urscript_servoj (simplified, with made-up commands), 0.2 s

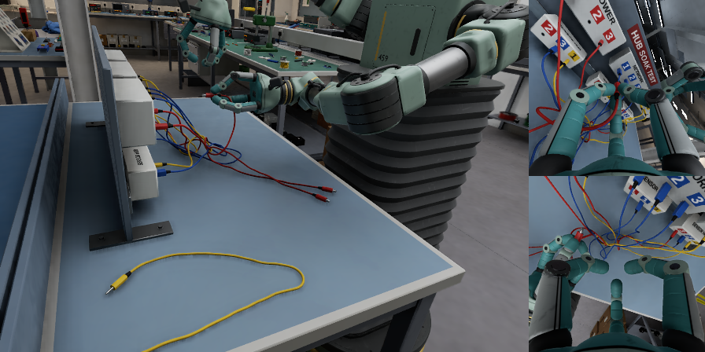R joints 116 25 -112 86 -103 91 -60, 587 -140 245, 20 -2 -98, 1 -100 2, 25, tips 0 -21 133, 17 10 133, -19 10 133. L joints 71 8 -102 110 23 -124 -40, 575 -64 189, 99 -11 -3, 3 0 100, 6, tips 0 11 147, 9 -6 146, -9 -7 145. Torso joints 402. Base. Camera 827 673 384, -42 -79 -46, -90 44 8
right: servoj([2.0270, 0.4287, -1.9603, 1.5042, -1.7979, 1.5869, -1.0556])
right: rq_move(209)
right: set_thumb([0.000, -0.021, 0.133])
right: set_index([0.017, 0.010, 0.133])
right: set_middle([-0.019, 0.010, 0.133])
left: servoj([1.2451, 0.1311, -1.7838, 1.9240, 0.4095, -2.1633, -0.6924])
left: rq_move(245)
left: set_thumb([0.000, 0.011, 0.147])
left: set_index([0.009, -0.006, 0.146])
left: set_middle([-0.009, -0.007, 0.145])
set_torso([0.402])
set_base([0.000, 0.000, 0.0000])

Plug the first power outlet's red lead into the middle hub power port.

right: servoj([2.0263, 0.4217, -1.9603, 1.4987, -1.7977, 1.5885, -1.0552])
right: set_thumb([0.000, -0.021, 0.132])
right: set_index([0.018, 0.010, 0.133])
left: servoj([1.2460, 0.1367, -1.7848, 1.9273, 0.4077, -2.1602, -0.6904])
left: rq_move(255)
left: set_thumb([0.000, 0.000, 0.141])
left: set_index([-0.002, 0.002, 0.139])
left: set_middle([0.001, 0.001, 0.139])
set_base([-0.002, -0.043, 0.0001])
